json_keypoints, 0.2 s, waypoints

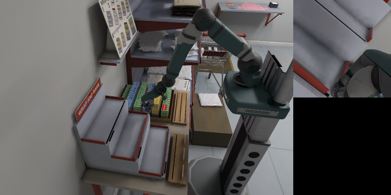R 574 87 1025, 0 10 -99, 100 0 0, 0, tips 15 38 124, 18 49 125, 7 44 72. Base. Camera 406 985 1845, 15 -77 -62, -98 -18 -1
{"arm": {"points": [574.0, 74.6, 1144.5, 564.2, 86.7, 1025.1, 584.2, 86.6, 1025.1], "thumb": [14.7, 38.0, 124.2], "index": [17.6, 49.3, 125.0], "middle": [6.6, 43.7, 71.9]}, "base": [0.0, 0.0, 0.000]}

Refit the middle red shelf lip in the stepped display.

{"arm": {"points": [573.7, 73.0, 1138.3, 564.2, 86.8, 1019.1, 584.2, 86.6, 1019.1], "thumb": [15.1, 43.1, 122.6], "index": [17.5, 50.0, 124.5], "middle": [6.6, 43.7, 70.5]}, "base": [-0.2, 0.0, 0.000]}
